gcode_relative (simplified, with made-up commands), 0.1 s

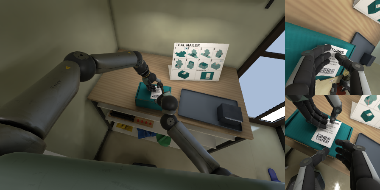R 568 -78 981, 65 3 -76, 33 -91 25, 15, tips 0 -17 145, 23 16 147, 0 16 146, -23 15 147. L 676 -32 956, 10 -46 -88, 16 -87 47, 9, tips 0 15 145, 23 -12 146, 0 -12 146, -23 -14 147. Base. Head 6 54. Camera 127 7 1620, 58 6 -82, 10 -99 0

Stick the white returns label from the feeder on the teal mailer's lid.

T1 G91 G1 X3.5 Y-8.7 Z-1.4 A-1.7 B-0.5 C4.5 S15.3
T2 G91 G1 X0.0 Y0.0 Z0.0 A0.0 B0.0 C0.0 S11.6
